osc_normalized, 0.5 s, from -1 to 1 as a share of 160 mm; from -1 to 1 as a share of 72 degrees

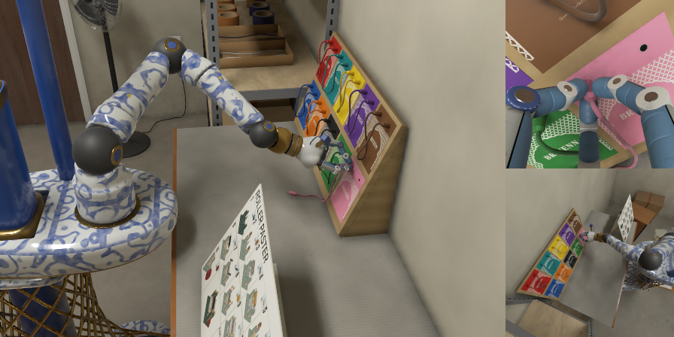R 720 84 172, 90 -7 -42, -41 -41 -81, 7, tips 0 -11 145, 10 5 146, -11 5 145. Base. Camera 327 -1026 963, 10 81 -57, 99 -12 -1

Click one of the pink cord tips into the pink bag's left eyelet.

[0.000, 0.000, 0.000, 0.000, 0.000, 0.000, 1.00, 0.000, 0.000, 0.000, 0.000, 0.000, 0.000, 0.007, 0.002, 0.000, 0.000, 0.000, 0.000]
